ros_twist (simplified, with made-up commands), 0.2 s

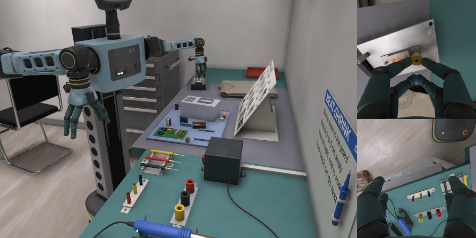R 378 -424 220, 0 0 -100, 0 100 0, 112, tips 19 -66 131, 19 66 131, -19 66 131, -19 -66 131. L 81 733 76, 12 4 -99, -22 98 1, 13, tips 18 15 130, 19 -14 130, -19 -5 130, -19 5 130. Base. Camera 1098 -873 602, -55 72 -42, 80 60 -2

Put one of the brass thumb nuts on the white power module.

right_twist: {linear: {x: 0.000, y: 0.000, z: 0.000}, angular: {x: 0.00, y: 0.00, z: 0.00}}
right_gripper: {position: 0.112}
right_thumb: {thumb_x: 0.000, thumb_y: 0.000, thumb_z: 0.000}
right_index: {index_x: 0.000, index_y: 0.000, index_z: 0.000}
right_middle: {middle_x: 0.000, middle_y: 0.000, middle_z: 0.000}
right_ring: {ring_x: 0.000, ring_y: 0.000, ring_z: 0.000}
left_twist: {linear: {x: 0.005, y: -0.016, z: -0.016}, angular: {x: 0.00, y: 0.00, z: -0.83}}
left_gripper: {position: 0.000}
left_thumb: {thumb_x: 0.000, thumb_y: 0.000, thumb_z: 0.000}
left_index: {index_x: 0.000, index_y: 0.000, index_z: 0.000}
left_middle: {middle_x: 0.000, middle_y: 0.000, middle_z: 0.000}
left_ring: {ring_x: 0.000, ring_y: 0.000, ring_z: 0.000}
cmd_vel: {linear: {x: 0.000, y: 0.000}, angular: {z: 0.00}}
